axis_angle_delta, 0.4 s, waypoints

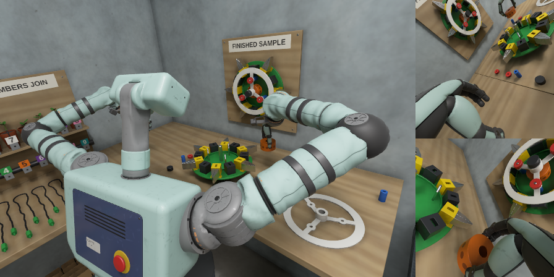R 585 -184 979, 0 -1 -100, 90 44 0, 48, tips 13 9 105, 21 70 105, 5 69 105. L 468 367 1019, -1 -1 -100, -82 57 0, 49, tips 13 -9 104, 20 -70 105, 5 -70 105. Base. Camera -178 -394 1363, 77 49 -41, 49 -87 -11

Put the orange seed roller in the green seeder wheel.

right position: -5.3 15.1 4.0; rotation: 0.66 0.16 0.73 0.7; gripper: 3.4; thumb: 0.1 2.5 -0.5; index: -0.2 -1.3 -0.1; middle: 0.0 -1.4 -0.3
left position: 0.0 0.1 0.0; gripper: 4.8; thumb: 0.0 0.0 0.1; index: 0.0 0.0 0.0; middle: 0.0 0.0 0.0
base: 0.0 0.0 0.0
